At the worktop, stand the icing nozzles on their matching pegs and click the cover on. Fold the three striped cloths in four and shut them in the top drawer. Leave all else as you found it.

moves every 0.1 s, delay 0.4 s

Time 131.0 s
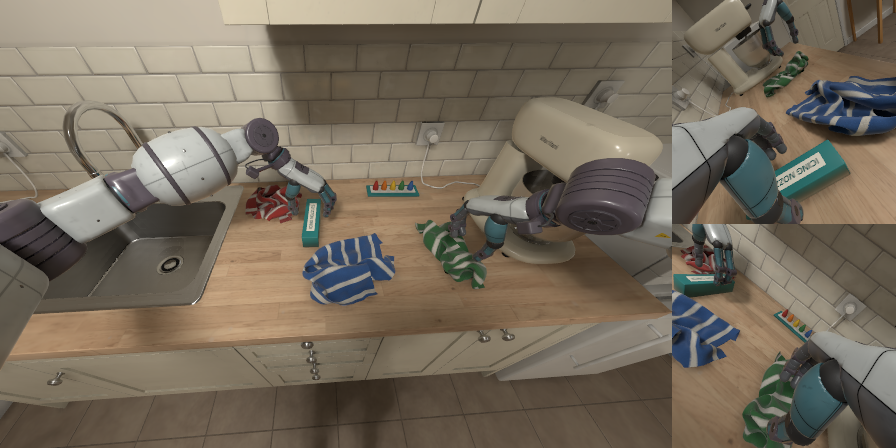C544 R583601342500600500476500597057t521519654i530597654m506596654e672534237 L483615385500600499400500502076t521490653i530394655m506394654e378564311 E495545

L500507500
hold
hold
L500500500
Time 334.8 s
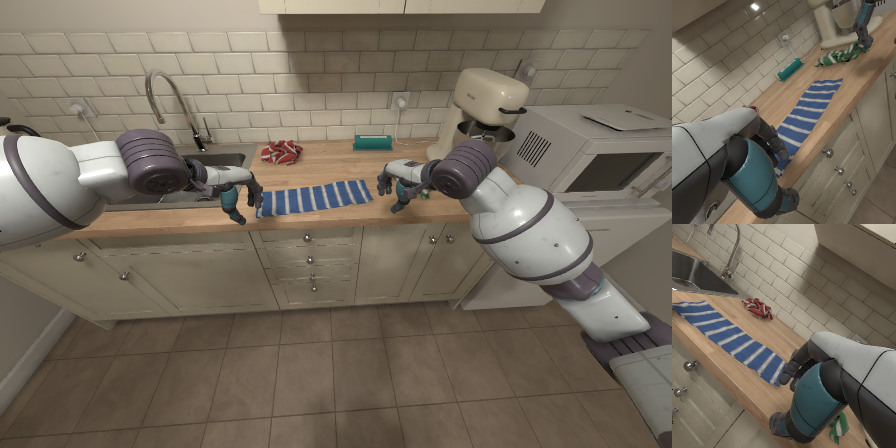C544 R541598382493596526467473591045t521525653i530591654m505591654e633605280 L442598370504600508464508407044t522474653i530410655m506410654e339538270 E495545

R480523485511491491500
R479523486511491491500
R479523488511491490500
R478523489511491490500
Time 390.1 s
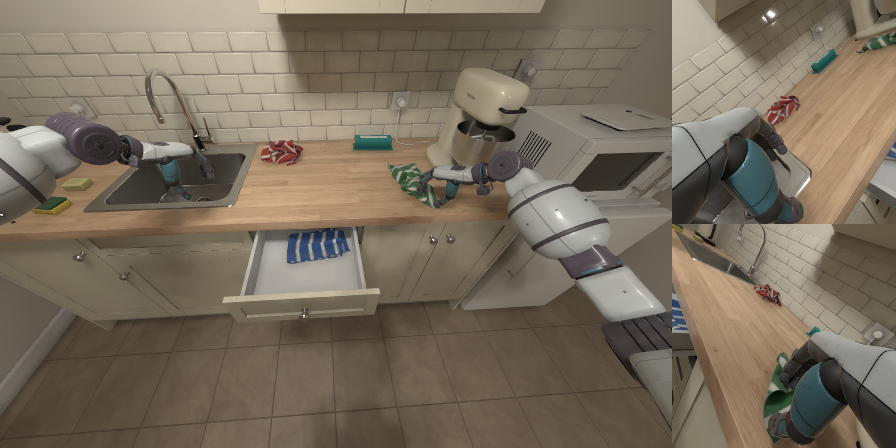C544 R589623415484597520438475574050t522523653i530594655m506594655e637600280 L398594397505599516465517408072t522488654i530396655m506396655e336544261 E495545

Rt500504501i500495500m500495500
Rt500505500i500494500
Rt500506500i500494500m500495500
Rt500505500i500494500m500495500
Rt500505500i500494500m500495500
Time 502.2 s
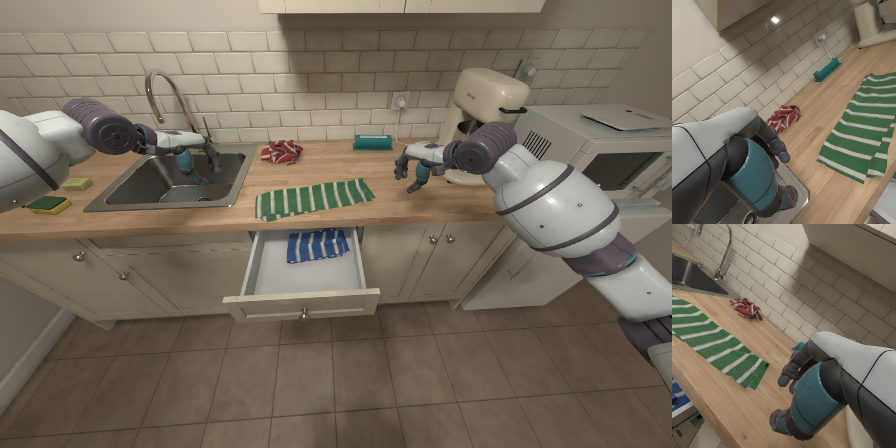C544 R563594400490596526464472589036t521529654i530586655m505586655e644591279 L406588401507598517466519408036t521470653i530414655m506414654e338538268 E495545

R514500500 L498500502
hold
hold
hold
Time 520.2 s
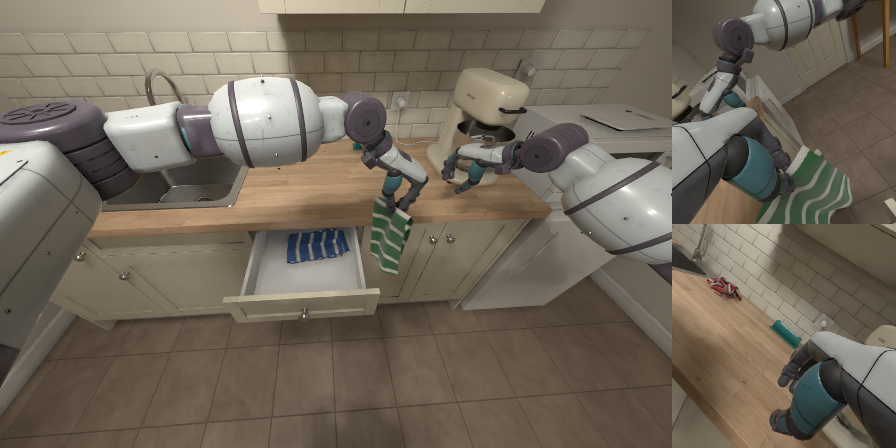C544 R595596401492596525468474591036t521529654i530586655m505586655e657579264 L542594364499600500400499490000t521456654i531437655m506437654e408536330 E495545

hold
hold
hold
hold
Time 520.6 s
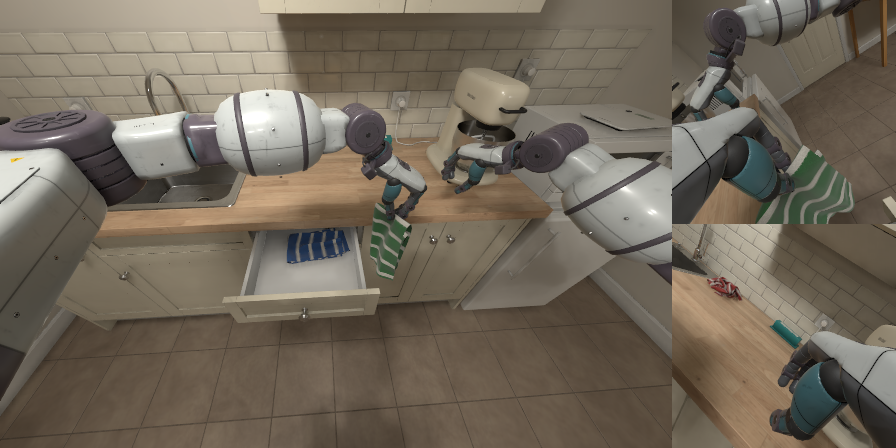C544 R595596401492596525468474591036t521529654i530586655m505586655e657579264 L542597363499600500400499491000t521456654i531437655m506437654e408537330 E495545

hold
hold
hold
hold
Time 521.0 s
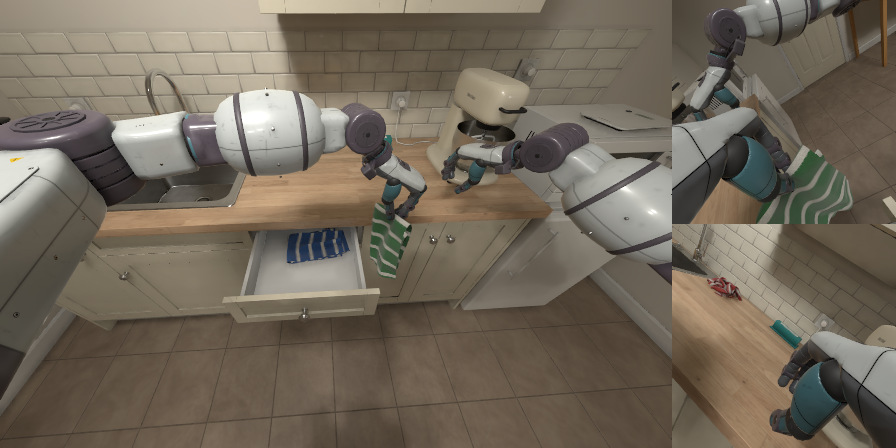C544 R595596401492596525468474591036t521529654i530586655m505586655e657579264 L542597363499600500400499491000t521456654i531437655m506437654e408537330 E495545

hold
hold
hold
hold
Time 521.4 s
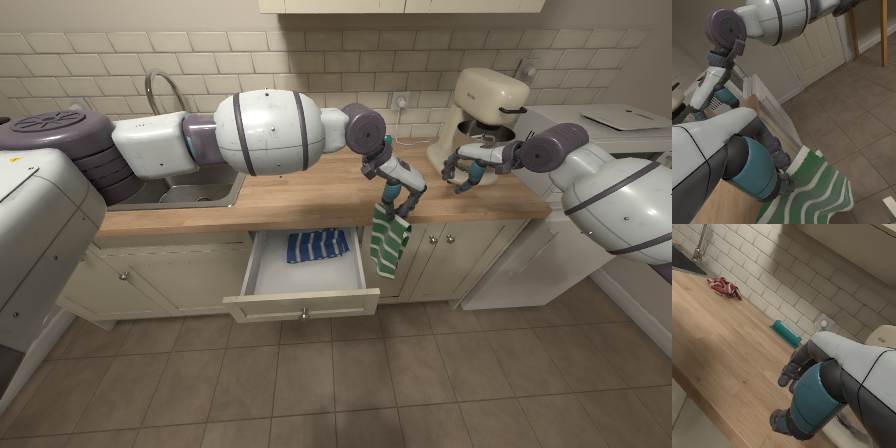C544 R595596401492596525468474591036t521529654i530586655m505586655e657579264 L542597363499600500400499491000t521456654i531437655m506437654e408537330 E495545

hold
hold
hold
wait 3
L499505500
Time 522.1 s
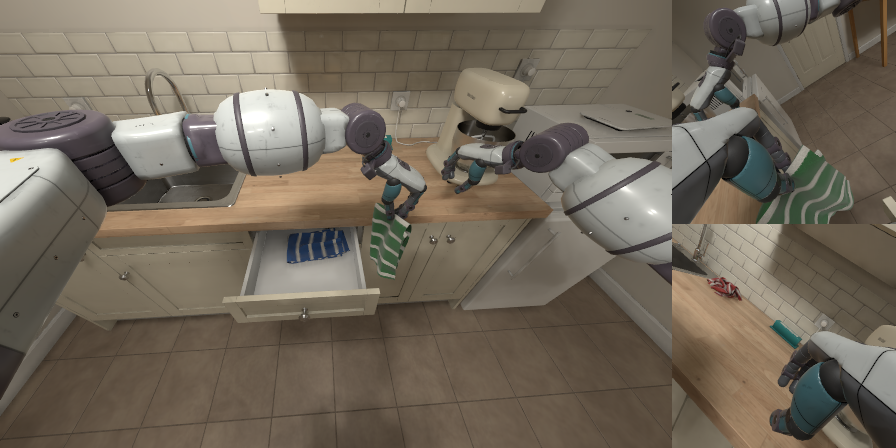C544 R595596401492596525468474591036t521529654i530586655m505586655e657579264 L542597363499600500400499491000t521456654i531437655m506437654e408537330 E495545

L499511500
L499518500
L500521500500500499500
L499521500
L498520500e499508499
L498519500
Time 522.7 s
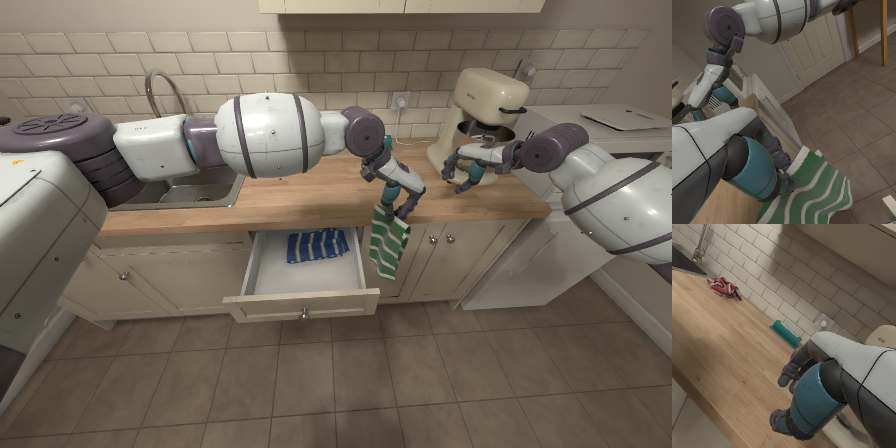C544 R595596401492596525468474591036t521529654i530586655m505586655e657579264 L542600363499600500400499491000t521456654i531437655m506437654e408540330 E495545

L498518500
L495517499501500498500
L492515499501500495500
L487514499500500494500
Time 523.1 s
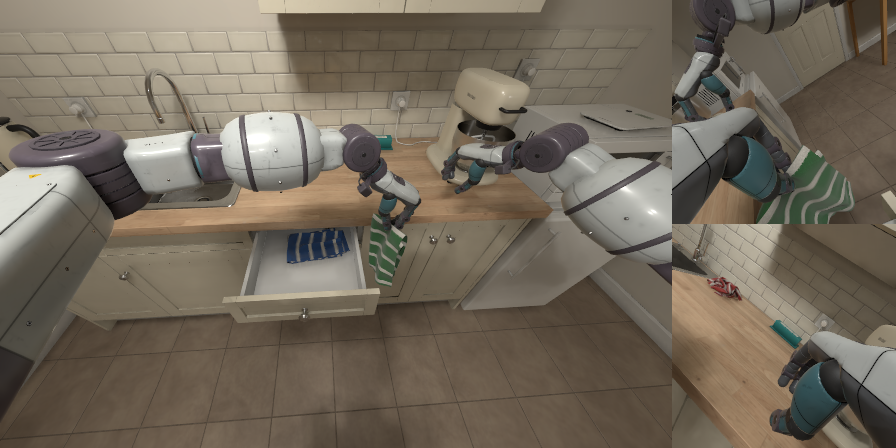C544 R595596401492596525468474591036t521529654i530586655m505586655e657579264 L542609363500600500400500491000t521456654i531437655m506437654e408544330 E495545

L482514499500501494500
L479513498501501494500e474516486
L476513497501501493500e472515484
L475512498501500493500e472516482
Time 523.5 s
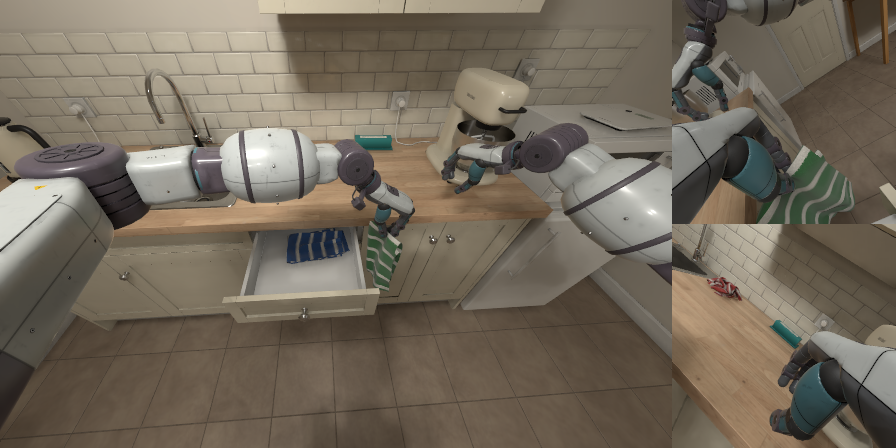C544 R595596401492596525468474591036t521529654i530586655m505586655e657579264 L539616363504600501400505491000t521456654i531437655m506437654e403551327 E495545

L475512497500500494500
L476512498500501495500
L477512498500501495500
L479512498500501496500
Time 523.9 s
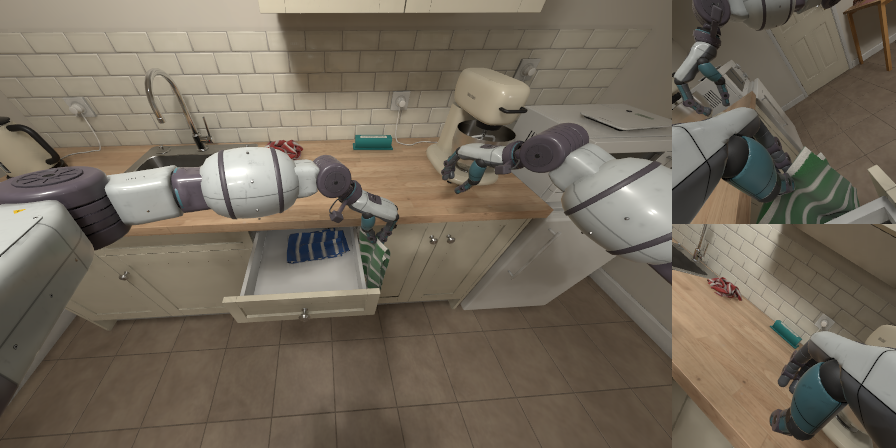C544 R595596401492596525468473591036t521529654i530586655m505586655e657579264 L530621362514599502401514492000t521456654i531437655m506437654e391558320 E495545

L479511498500501497500
L479511498500500497500
L479511498500500497500e484509484
L478510498500501497500e485508485
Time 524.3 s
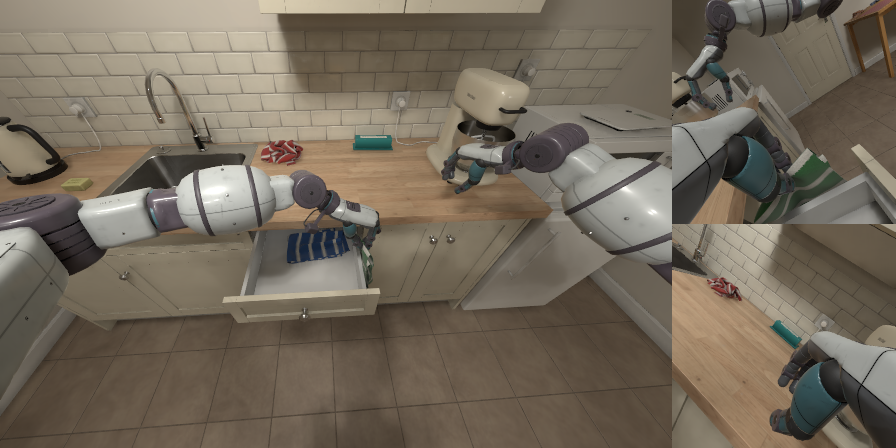C544 R595596401492596525468473591036t521529654i530586655m505586655e657579264 L521626362521598502403521493000t521456654i531437655m506437654e382565313 E495545

L478510498500501497500
L478511498
L479510499500500498500
L480510499500501497500
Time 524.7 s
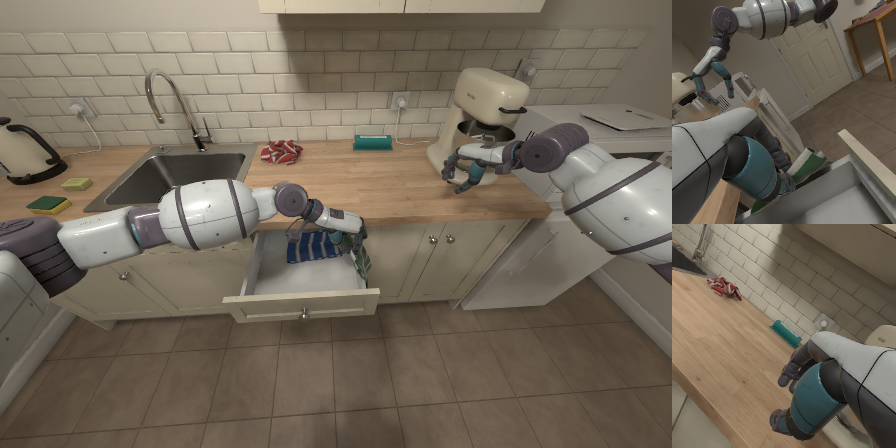C544 R595596401492596525468473591036t521529654i530586655m505586655e657579264 L512631361526597502404526494000t521456654i531437655m506437654e375569306 E495545

L480512498500501497500
L481511498500500497500
L481511498500500498500e489506485
L481511498500500498500e490506486
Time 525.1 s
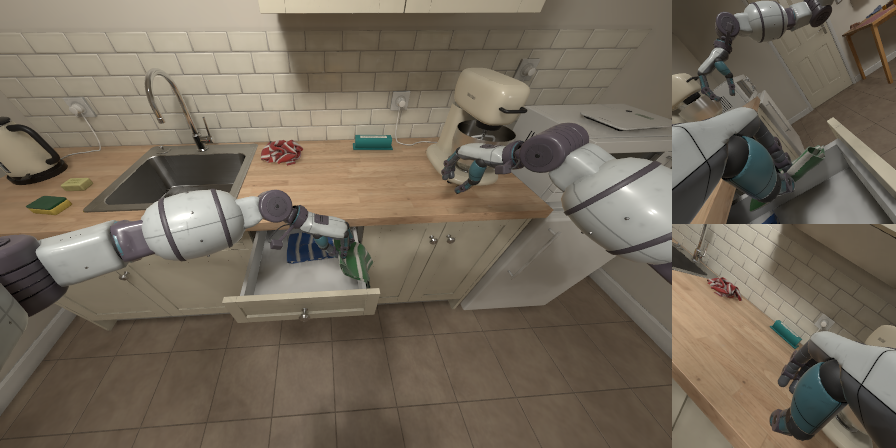C544 R595596401492596525468473591036t521529654i530586655m505586655e657579264 L504634361529596502404529494000t521456654i531437655m506437654e370573301 E495545

L481510499500500497500e491507485
L481512498500500497500
L482511498500500497500
L482512498500500498500
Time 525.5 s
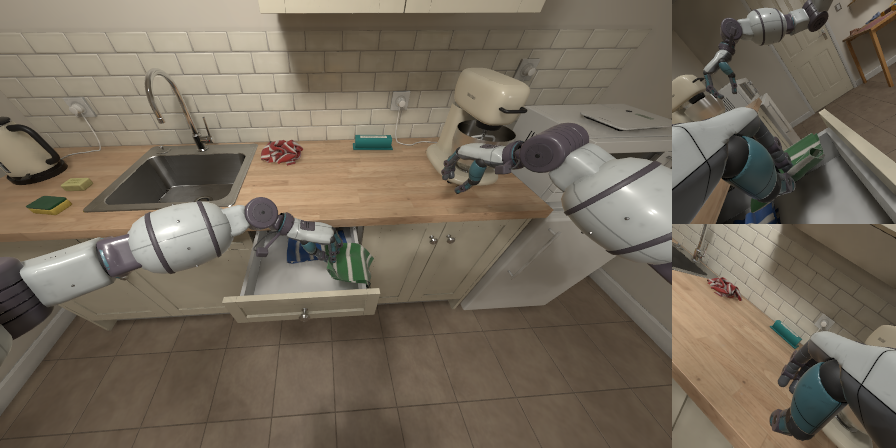C544 R595596401492596525468473591036t521529654i530586655m505586655e657579264 L496639360533594502406533495000t521456654i531437655m506437654e365577294 E495545

L482511499500500498500
L484509499500500498500
L486510498500500498500
L489507499500500498500
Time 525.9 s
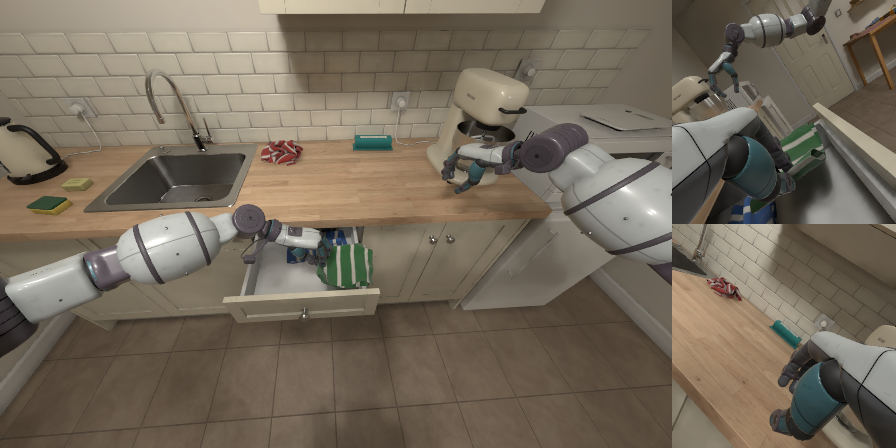C544 R595596401492596525468473591036t521529654i530586655m505586655e657579264 L488644360537593502407537495000t521456654i531437655m506437654e362581288 E495545

L493505499
L497502500
L499501500
hold
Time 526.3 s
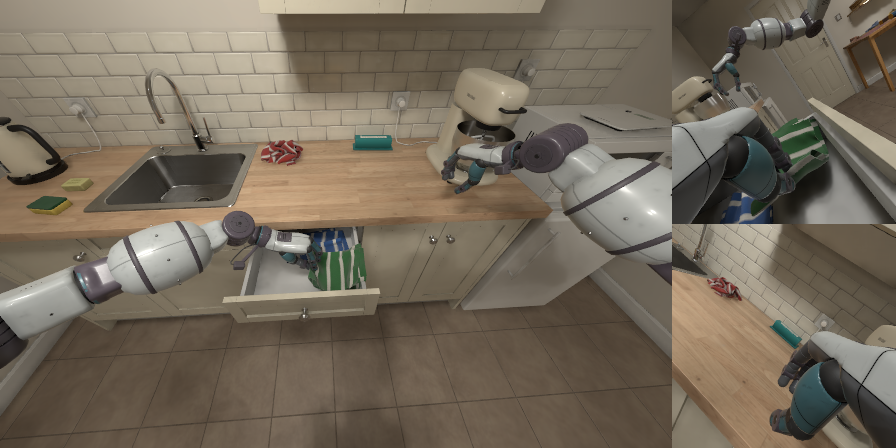C544 R595596401492596525468474591036t521529654i530586655m505586655e657579264 L482648359540592502408540495000t521456654i531437655m506437654e359585282 E495545

hold
hold
L495503500
L490505499e496500495
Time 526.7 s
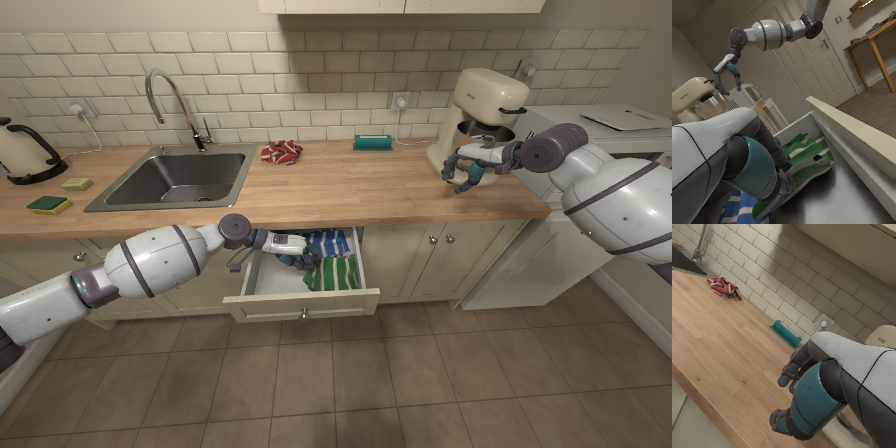C544 R595596401492596525468474591036t521529654i530586655m505586655e657579264 L480649359541591502409541495000t521456654i531437655m506437654e359586281 E495545

L485508499500500499500e495500493
L483509499
L482510499
L483510498
L484510498
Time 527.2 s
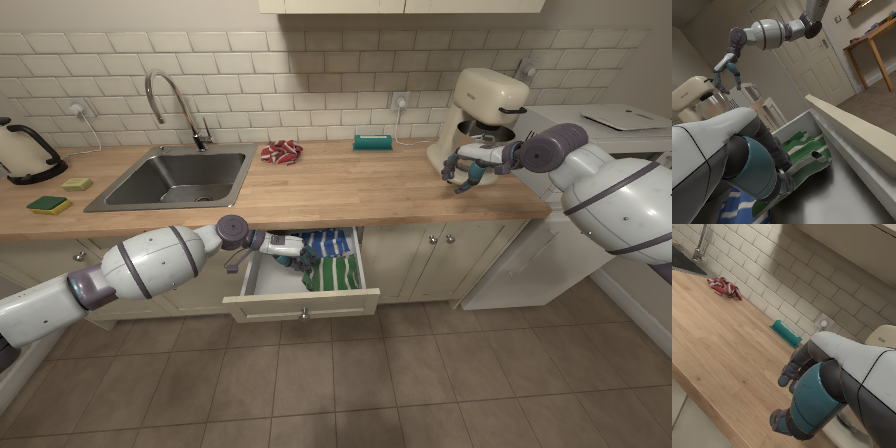C544 R595596401492596525468474591036t521529654i530586655m505586655e657579264 L476651359541591502409541495000t521456654i531437655m506437654e357586279 E495545

L486509499500500499500
L487509499
L487510498500501500500
L488508499500501502500
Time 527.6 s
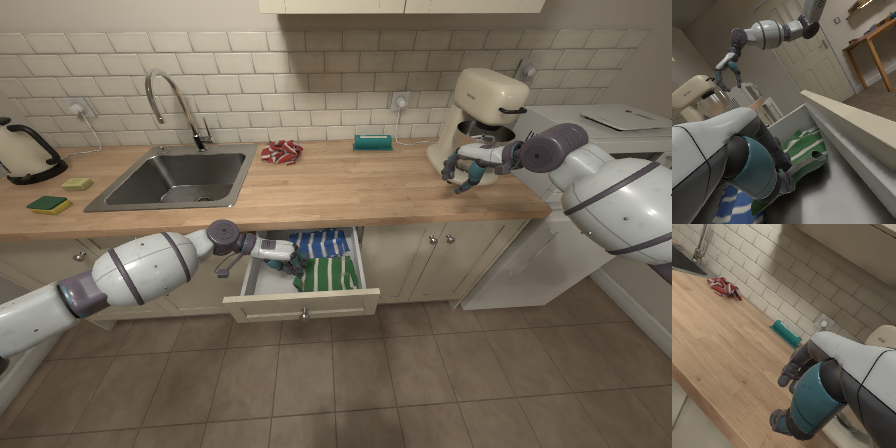C544 R595596401492596525468474591036t521529654i530586655m505586655e657579264 L469655358541591502409541495000t521456654i531437655m506437654e355587275 E495545

L490508500500500503500e497494500
L492507500500500505500
L493506500500500505500
L496504499500500504500
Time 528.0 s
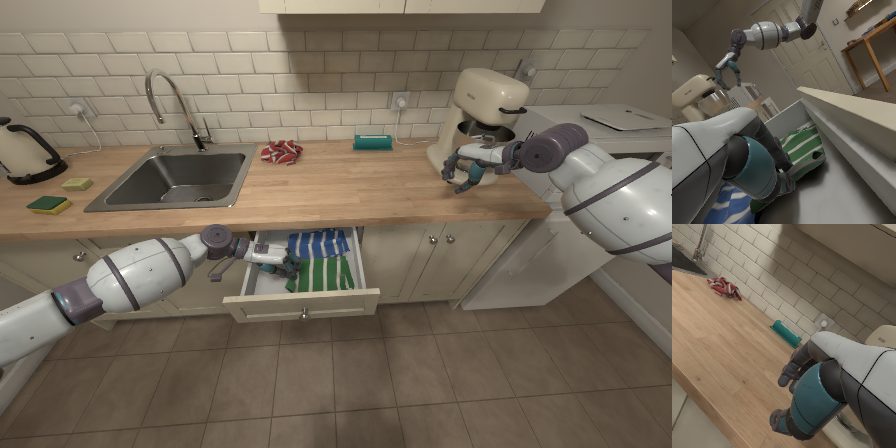C544 R595596401492596525468474591036t521529654i530586655m505586655e657579264 L464659358542591502409542496000t521456654i531437655m506437654e355588273 E495545

L497503499500500503500
L498501500500500502500
L499501500
hold
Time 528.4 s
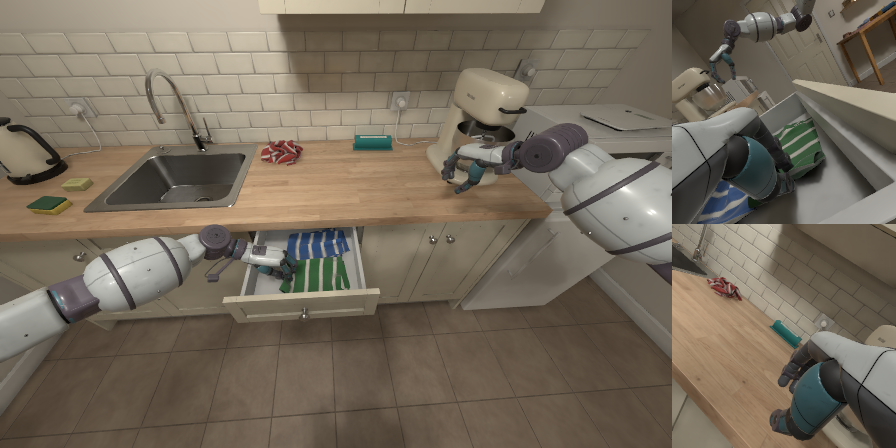C544 R595596401492596525468474591036t521529654i530586655m505586655e657579264 L460662358536593502407536496000t521456654i531437655m506437654e354586274 E495545

hold
hold
hold
hold
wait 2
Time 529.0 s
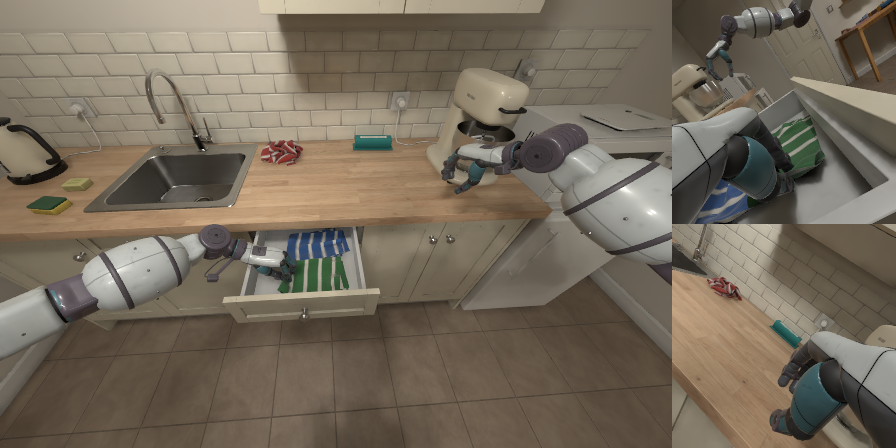C544 R595596401492596525468474591036t521529654i530586655m505586655e657579264 L460662358534594502406534496000t521456654i531436655m506437654e353585274 E495545

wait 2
Lt502481494m500504498
Lt501489496i499504498m500498499
Lt501503498i499489500m500487500
Lt500511499i499481501m500481500
Lt500513499i500481499m500482500
Lt500512500m500490500
Lt500510501i500496499
Lt500508501
Lt500508502
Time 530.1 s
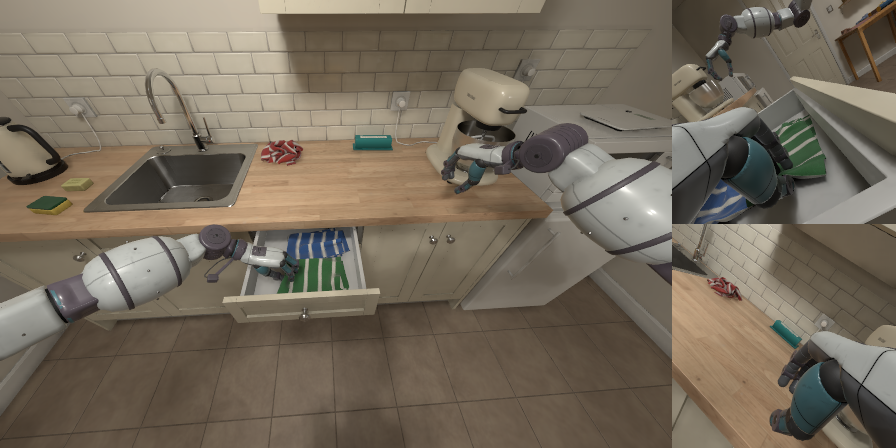C544 R595596401492596525468474591036t521529654i530586655m505586655e657579264 L460662358534594502406534496020t521461652i530421655m506420654e354585274 E495545

hold
Lt500508502
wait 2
L498502500t500508501
L497500500
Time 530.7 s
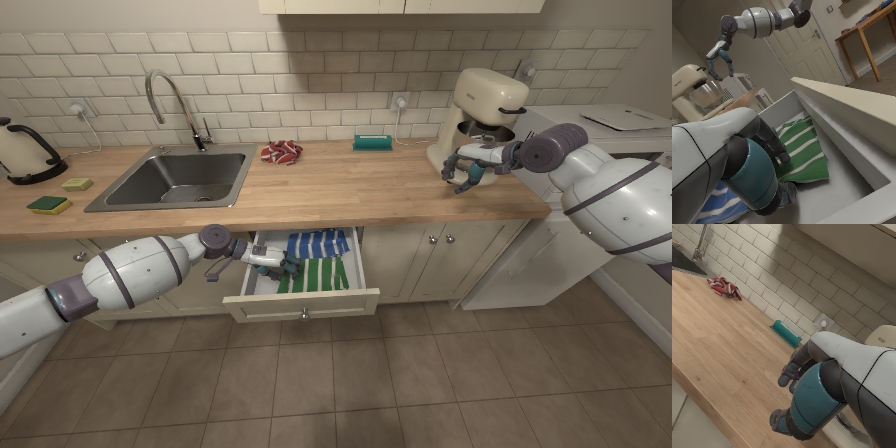C544 R595596401492596525468474591036t521529654i530586655m505586655e657579265 L460662358534594502406534496029t521466653i530417654m506416654e353585274 E495545

L496496500
L495492500t500506501
L495487500t500501501
L495484499499500500500t500495500
L494481499499499500500t500494499
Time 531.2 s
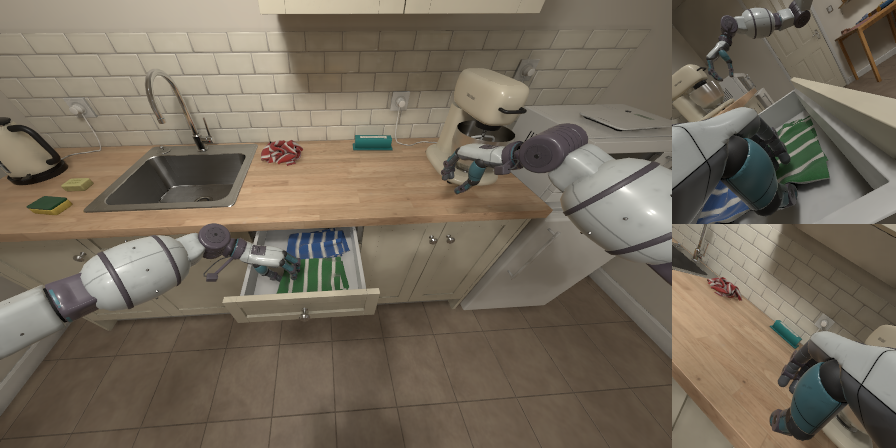C544 R595596401492596525468474591036t521529654i530586655m505586655e657579264 L459661358534594502406534496035t521472653i530417654m506416654e353585274 E495545

L494479499t500495499
L494473499500498501500e490482497
L493468500500498502500
L492464500500497502500
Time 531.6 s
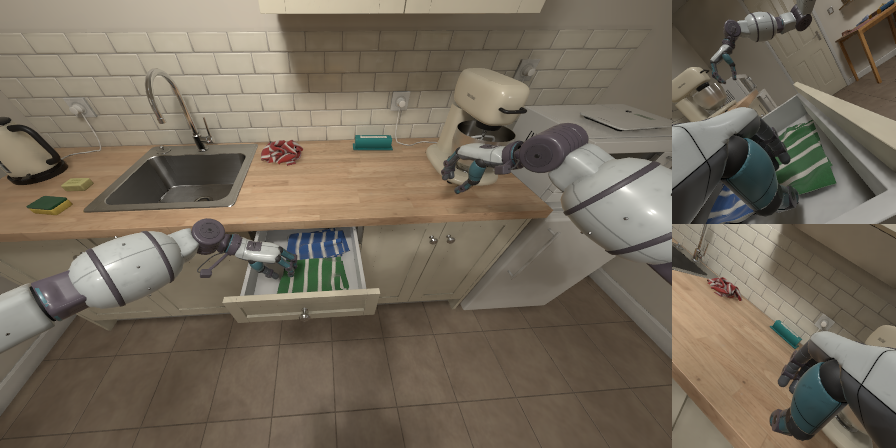C544 R595596401492596525468473591036t521529654i530586655m505586655e657579264 L457655358534594502406534495034t521471654i530417654m506416654e351583273 E495545

L492463499499497501500
L490463499499494501500e488478490
L487465501499490501500e487476487
L484465505499486501500e486475484
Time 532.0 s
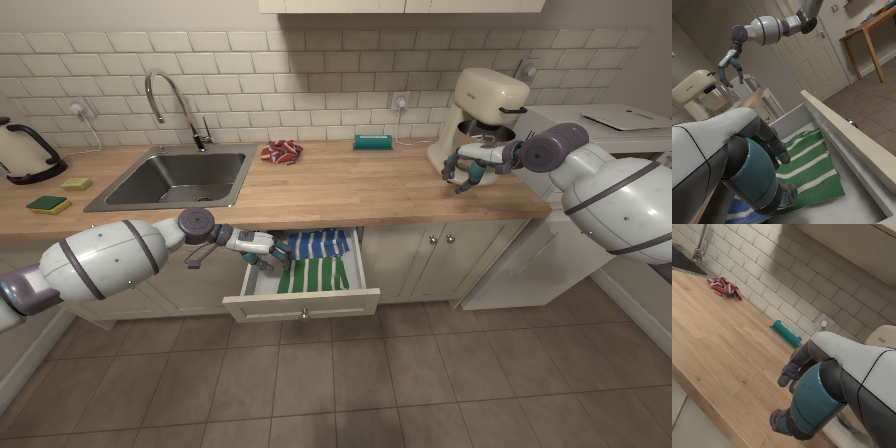C544 R595596401492596525468474591036t521529654i530586655m505586655e657579264 L454641357532595503406532492031t522468653i530417654m506416654e346574270 E495545

L481466508499484501500
L477467512500483502500
L474467516500483502500
L474468517500484501500
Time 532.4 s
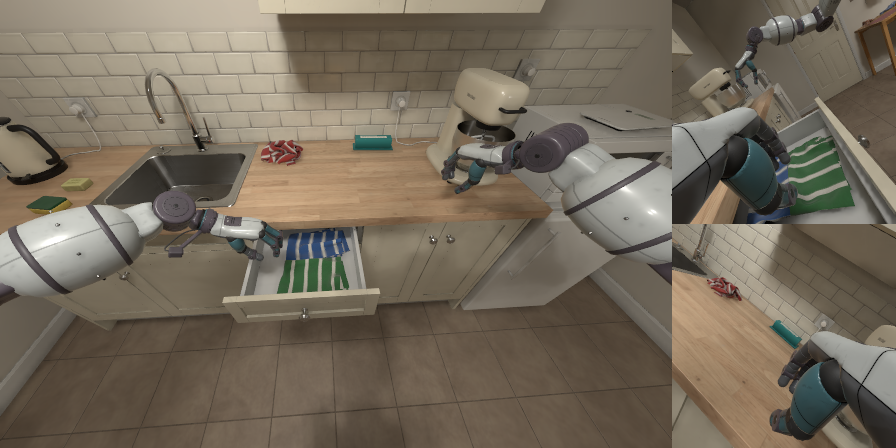C544 R595596401492596525468473591036t521529654i530586655m505586655e657579264 L448626358529595506407530478031t522468653i530417654m506416654e341564265 E495545

L476472517500486501500
L480479514500489501500
L485485511500492501500
L491492505
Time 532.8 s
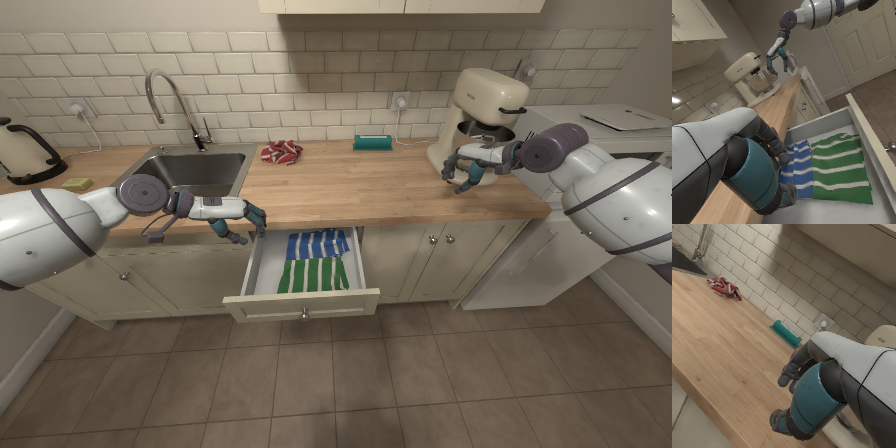C544 R595596401492596525468473591036t521529654i530586655m505586655e657579264 L438612365525596512414527456031t522468653i530417654m506416654e336555259 E495545

L497497502
L500500500
hold
L500500502500499500500t500502500i500497500m500498500
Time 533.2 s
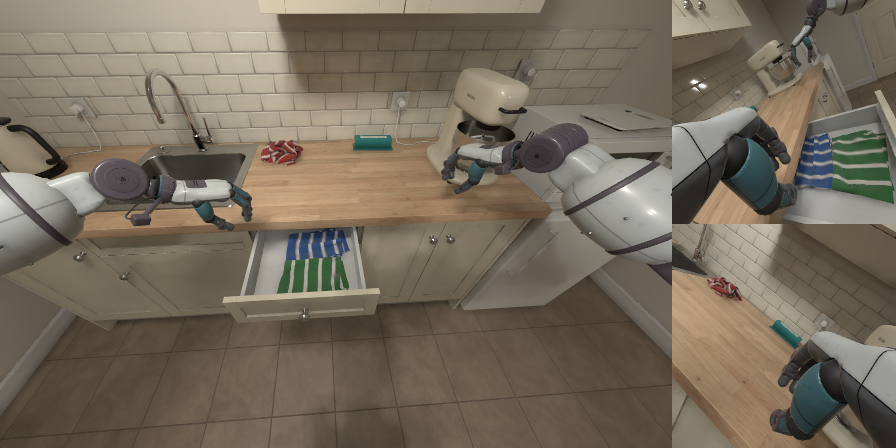C544 R595596401492596525468474591036t521529654i530586655m505586655e657579264 L431605370522597514420526446031t522468653i530417654m506416654e335552256 E495545

L501499512501496500500t500506500i500494500m500494500e502497507
L503499525502492499500t500509500i500491500m500491500e505498515
L505498540503488498500t500511500i500489500m500489500e509501523
L506498549503485498500t500511500i500489500m500489500e512502529
L507497553504484498500t500508500i500492500
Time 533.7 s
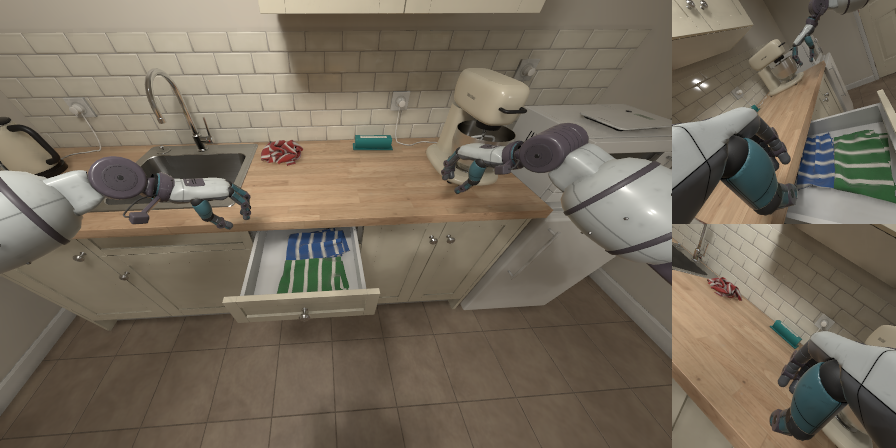C544 R595596401492596525468474591036t521529654i530586655m505586655e657579265 L431605371522596515421526445033t522469653i530415654m506415654e335552258 E495545

L507498552505483498500t500505500
L506498551505483498500
L506498550505483498500
L507499550506483498500
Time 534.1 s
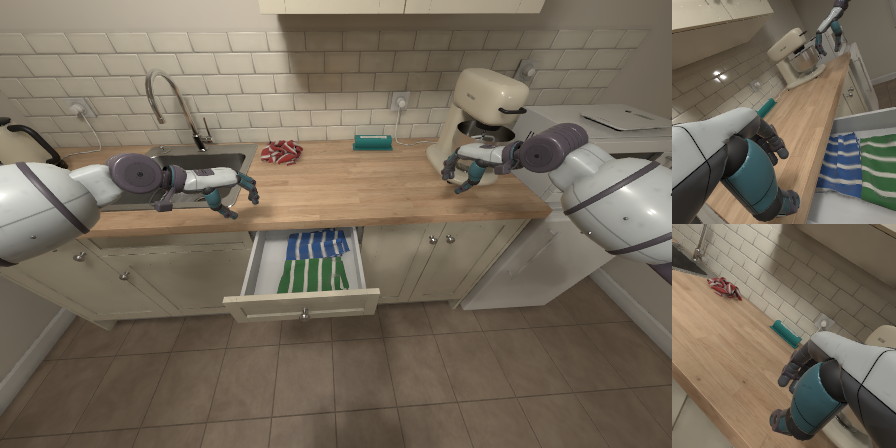C544 R595596401492596525468474591036t521529654i530586655m505586655e657579265 L434604388521595521432530433058t521481653i530403655m506403654e340552269 E495545

L507499549506483498500e522518529
L506500547505483498500
L506499545505483498500
L507501543505483499500
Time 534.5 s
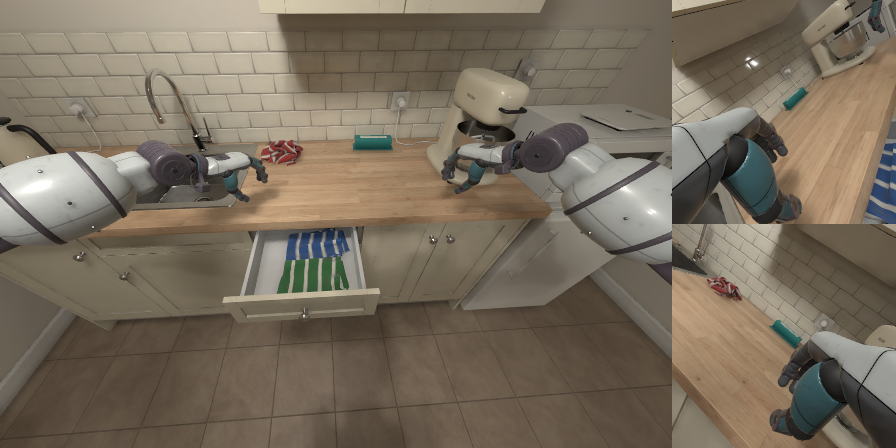C544 R595596401492596525468474591036t521529654i530586655m505586655e657579265 L437604410518593531451536420064t521484653i530400655m506400654e348557282 E495545

L507500543506483499500
L507501542505487500500e532518527
L506502541504491500500e531510527
L505502540503492501500e532508526
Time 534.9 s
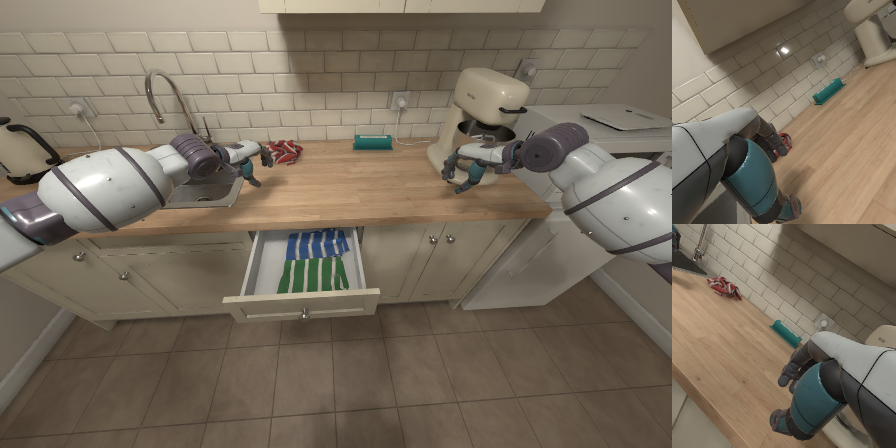C544 R595596401492596525468474591036t521529654i530586655m505586655e657579264 L439603429513591539472541413064t521484653i530400655m506400654e359566293 E495545

L506506539503492501500e533510525
L506506538503493501500
L506507537503493501500
L506506537503493500500
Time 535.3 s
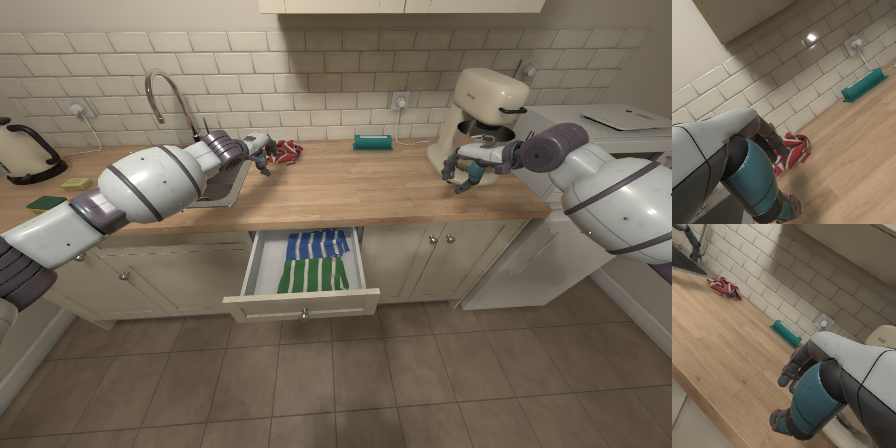C544 R595596401492596525468474591036t521529654i530586655m505586655e657579264 L442604447507589545487546412064t521484653i530400655m506400654e373571304 E495545

L506508536503493500500
L506509535503493501500
L506510534503493501500e542501520
L506511532503493501500e544499520
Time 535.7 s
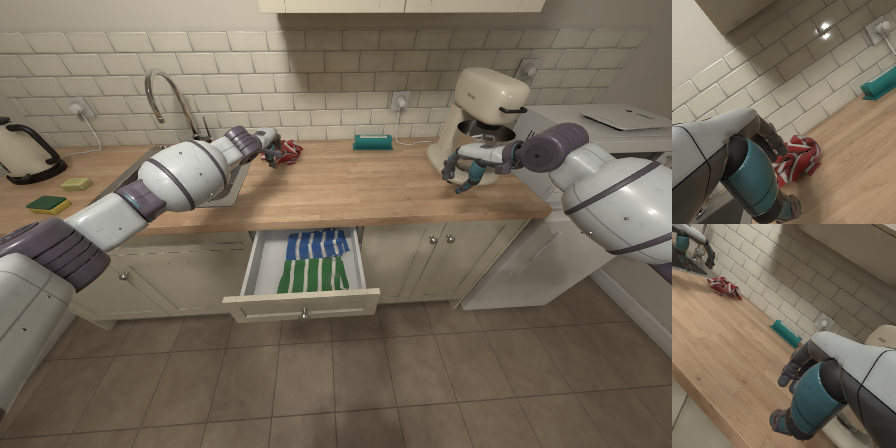C544 R595596401492596525468474591036t521529654i530586655m505586655e657579264 L445606463502588548496548413064t521484653i530400655m506400654e388573314 E495545

L505510531503493501500e546498519
L506511528503493500500e547498517
L505510524502494500500
L504508518502495501500
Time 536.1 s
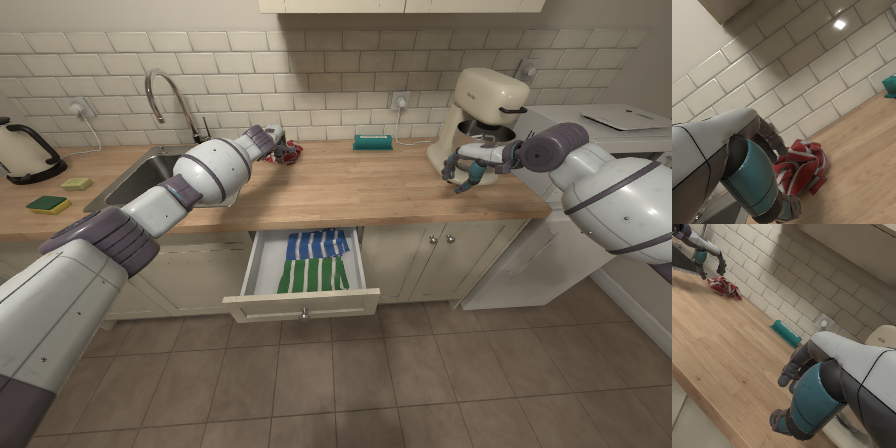C544 R595596401492596525468474591036t521529654i530586655m505586655e657579264 L447610478497586551504551414064t521484653i530400655m506400654e405573323 E495545

L502506513502496501500
hold
L500502502
hold
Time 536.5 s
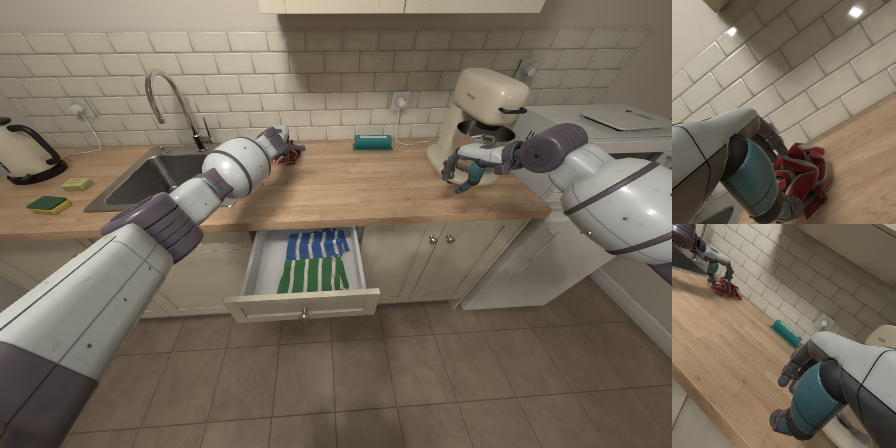C544 R595596401492596525468474591036t521529654i530586655m505586655e657579264 L449613488494585552511553416064t521484653i530400655m506400654e420572328 E495545

hold
L501501503
L501503506
L502504509
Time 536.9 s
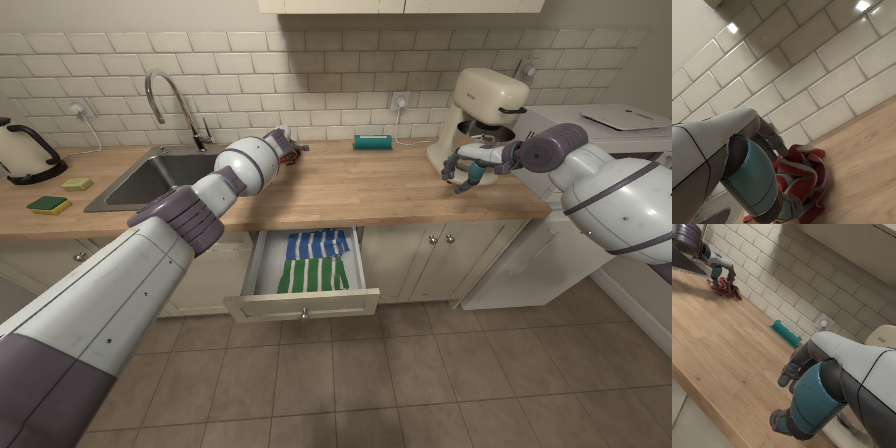C544 R595596401492596525468474591036t521529654i530586655m505586655e657579264 L450615492491584554513554417064t521484653i530400655m506400654e428571330 E495545

L501506509
L502506506
L500507503
L499507501
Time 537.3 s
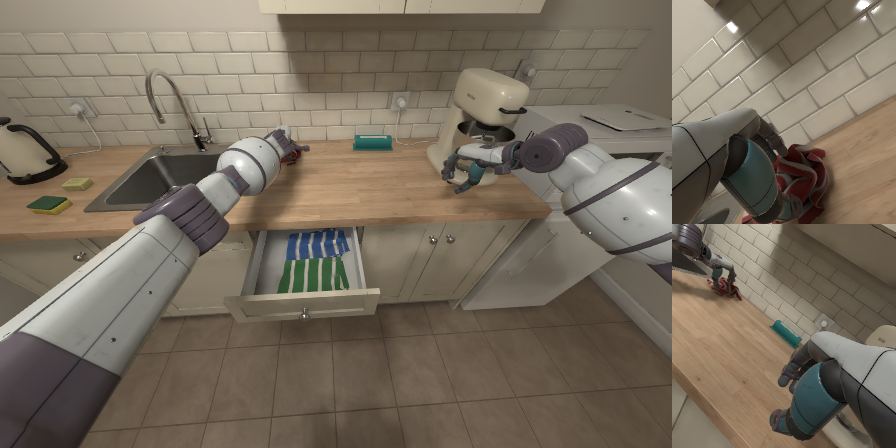C544 R595596401492596525468474591036t521529654i530586655m505586655e657579265 L450616493492584554513554417064t521484653i530400655m506400654e434569331 E495545

L499505501
L500505500
L501503500
hold
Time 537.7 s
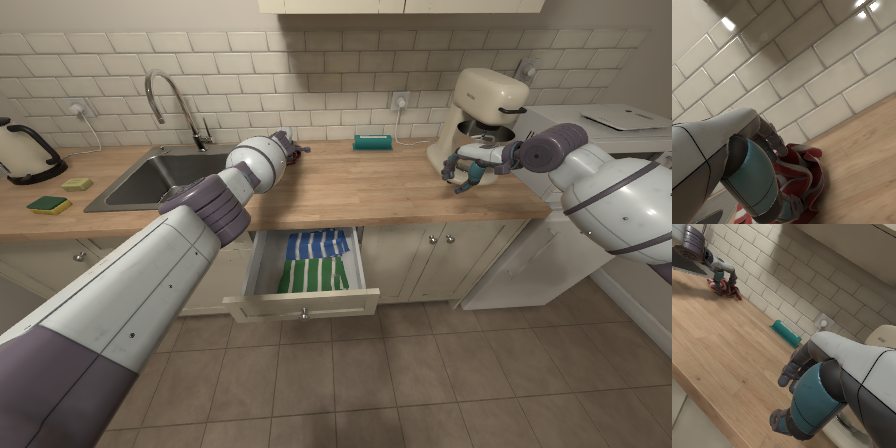C544 R595596401492596525468474591036t521529654i530586655m505586655e657579264 L450619496492584554513554417064t521484653i530400655m506400654e444566333 E495545

hold
hold
L499501500
hold
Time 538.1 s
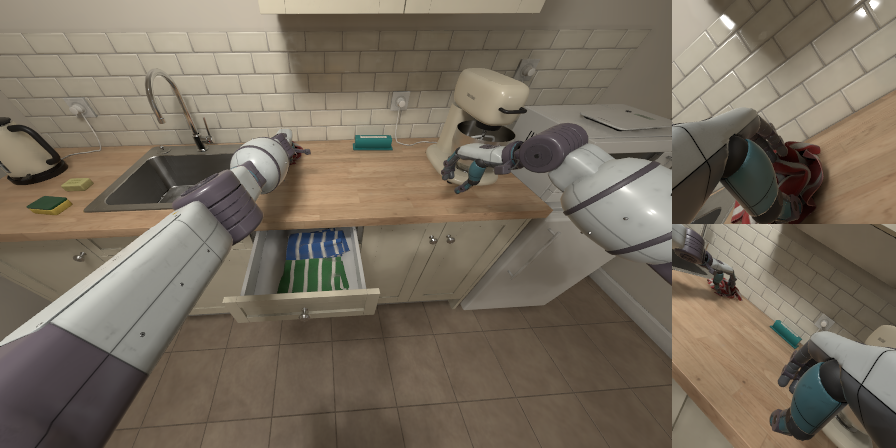C544 R595596401492596525468474591036t521529654i530586655m505586655e657579264 L450620496491584554513554417064t521484653i530400655m506400654e448565333 E495545

hold
hold
hold
hold
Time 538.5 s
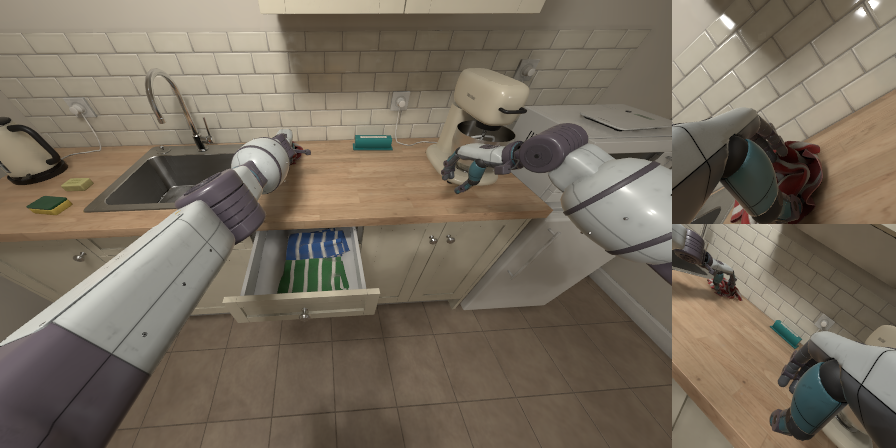C544 R595596401492596525468474591036t521529654i530586655m505586655e657579264 L450621496491584554513555417064t521484653i530400655m506400654e450564333 E495545

L501500500
hold
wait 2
L500500499
L501500495
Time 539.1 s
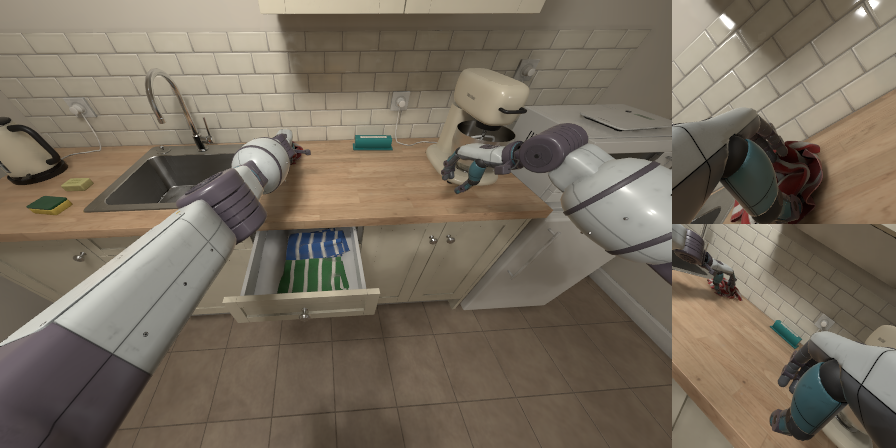C544 R595596401492596525468474591036t521529654i530586655m505586655e657579264 L451621496491584554513555417064t521484653i530400655m506400654e450564333 E495545

L501501491
L502500487
L504500486
L504501486e470511492
